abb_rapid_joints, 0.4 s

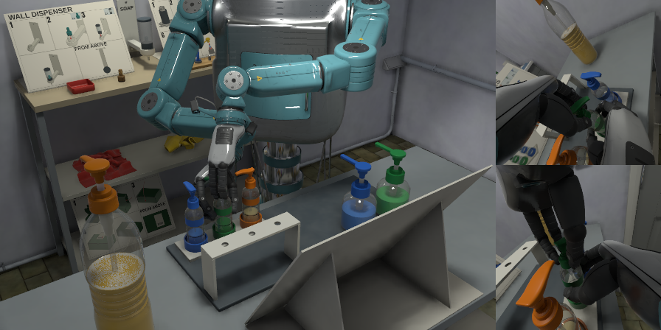R joints 51 15 -67 95 -10 -84 142, 599 -42 78, 65 45 -62, 54 -84 -4, 32, tips 16 23 124, 23 69 125, 6 70 125. L joints 90 0 -89 67 47 -79 77, 602 -39 133, 0 0 -100, -99 -10 0, 14, tips 17 -31 124, 24 -60 125, 6 -60 125. Torso joints 313. Base. Camera 1510 220 707, -86 -19 -48, -21 98 -2
T_ROB_R: MoveAbsJ [51.3,15.0,-67.0,94.8,-10.3,-83.7,141.9], vmax, fine, tool0;
T_ROB_R: g_MoveTo 31.5;
T_ROB_R: Set_thumb [15.9,22.8,124.4];
T_ROB_R: Set_index [23.2,68.8,125.3];
T_ROB_R: Set_middle [6.4,69.9,124.8];
T_ROB_L: MoveAbsJ [90.5,-0.1,-89.1,67.4,47.4,-78.9,77.5], vmax, fine, tool0;
T_ROB_L: g_MoveTo 14.1;
T_ROB_L: Set_thumb [17.3,-30.8,124.1];
T_ROB_L: Set_index [24.0,-60.1,125.4];
T_ROB_L: Set_middle [6.0,-59.7,124.9];
Set_torso [312.9];
Set_base [0.0,0.0,0.0];

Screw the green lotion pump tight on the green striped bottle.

T_ROB_R: MoveAbsJ [51.3,15.1,-66.9,94.9,-10.2,-83.6,141.8], vmax, fine, tool0;
T_ROB_R: g_MoveTo 16.4;
T_ROB_R: Set_thumb [18.4,52.6,114.8];
T_ROB_R: Set_index [21.5,53.9,121.4];
T_ROB_R: Set_middle [5.4,55.2,119.9];
T_ROB_L: MoveAbsJ [89.4,8.5,-87.4,71.6,58.2,-60.0,43.2], vmax, fine, tool0;
T_ROB_L: g_MoveTo 0.6;
T_ROB_L: Set_thumb [17.1,-59.4,112.5];
T_ROB_L: Set_index [20.6,-44.9,119.4];
T_ROB_L: Set_middle [5.7,-47.6,119.4];
Set_torso [311.9];
